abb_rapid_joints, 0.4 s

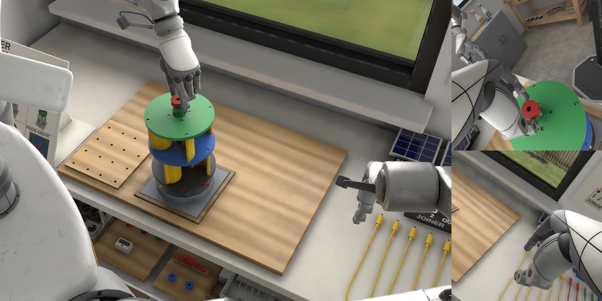R joints 95 59 -110 96 -78 22 -161, 631 -105 268, -10 15 -98, 83 56 0, 23, tips 14 24 134, 16 78 136, 7 46 80, -11 43 71. L joints 84 87 -104 100 -37 59 85, 504 325 308, 0 0 -100, 14 99 0, 24, tips 14 -23 134, 16 -78 135, 7 -47 80, -11 -43 71. Torso joints 832. Camera 39 -471 1086, 42 56 -72, 80 -60 0
T_ROB_R: MoveAbsJ [95.2,58.8,-109.6,95.6,-77.8,21.7,-160.8], vmax, fine, tool0;
T_ROB_R: g_MoveTo 22.5;
T_ROB_R: Set_thumb [14.1,23.6,134.4];
T_ROB_R: Set_index [16.2,78.2,135.6];
T_ROB_R: Set_middle [7.1,46.4,79.9];
T_ROB_R: Set_ring [-10.7,43.3,71.2];
T_ROB_L: MoveAbsJ [84.3,87.4,-104.3,99.8,-36.7,59.2,84.9], vmax, fine, tool0;
T_ROB_L: g_MoveTo 23.5;
T_ROB_L: Set_thumb [14.1,-23.0,133.9];
T_ROB_L: Set_index [16.4,-78.4,135.5];
T_ROB_L: Set_middle [6.7,-47.1,80.2];
T_ROB_L: Set_ring [-11.1,-43.3,70.9];
Set_torso [831.8];

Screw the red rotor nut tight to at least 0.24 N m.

T_ROB_R: MoveAbsJ [95.3,58.8,-109.7,95.6,-77.9,21.7,-160.7], vmax, fine, tool0;
T_ROB_R: g_MoveTo 22.3;
T_ROB_R: Set_thumb [13.6,22.9,134.3];
T_ROB_R: Set_index [16.2,77.7,135.6];
T_ROB_R: Set_middle [7.0,46.5,80.1];
T_ROB_R: Set_ring [-10.7,43.5,71.1];
T_ROB_L: MoveAbsJ [84.2,88.0,-104.3,100.4,-36.7,58.3,85.7], vmax, fine, tool0;
T_ROB_L: g_MoveTo 19.4;
T_ROB_L: Set_thumb [15.1,-27.0,133.9];
T_ROB_L: Set_index [16.4,-73.4,135.5];
T_ROB_L: Set_middle [7.1,-46.8,79.6];
T_ROB_L: Set_ring [-11.1,-43.2,70.9];
